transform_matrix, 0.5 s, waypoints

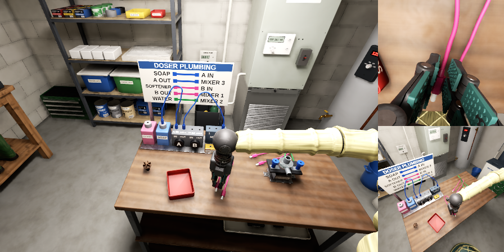R 560 -216 65, 1 0 -100, -50 -87 0, 15. Camera 135 -15 730, 76 -13 -63, -17 -98 0
matrix: 0.867 -0.498 0.007 0.560 -0.498 -0.867 -0.004 -0.216 0.008 0.000 -1.000 0.065; gripper: 0.015

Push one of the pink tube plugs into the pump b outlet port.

matrix: 0.807 -0.433 0.402 0.591 -0.388 -0.901 -0.191 -0.286 0.445 -0.002 -0.895 0.121; gripper: 0.000
